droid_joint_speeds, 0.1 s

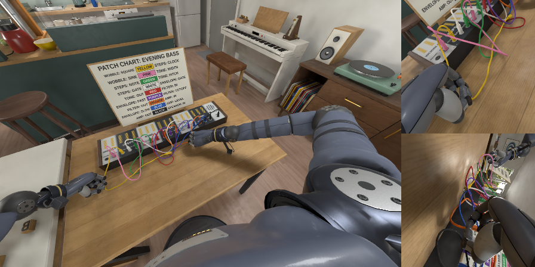R joints 63 60 -103 106 -129 -8 120, 532 -148 50, 85 24 -47, -27 96 0, 0, tips 18 39 105, 20 49 106, 7 45 63, -10 43 56, -22 42 51. L joints 10 71 -34 111 81 -39 -2, 429 281 24, -13 -24 -96, -87 49 0, 0, tips 20 -55 95, 19 -48 108, 7 -45 62, -10 -43 56, -22 -42 51. Torso joints 660. Base. Camera 120 -29 605, 58 -24 -78, -38 -93 0

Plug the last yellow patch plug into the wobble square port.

[0.38, 0.09, -0.44, -0.04, -0.12, -0.22, 0.25, 1.00, 0.000, 0.000, 0.000, 0.000, 0.000, 0.000, 0.000, 0.000, 0.000, 0.000, 0.000, 0.000, 0.000, 0.000, 0.000, 0.00, 0.00, 0.00, 0.00, 0.00, 0.00, 0.00, 1.00, -0.026, 0.113, 0.065, -0.047, -0.142, 0.122, 0.000, 0.000, 0.000, 0.000, 0.000, 0.000, 0.000, 0.000, 0.000, 0.000, 0.000, 0.000, 0.00]
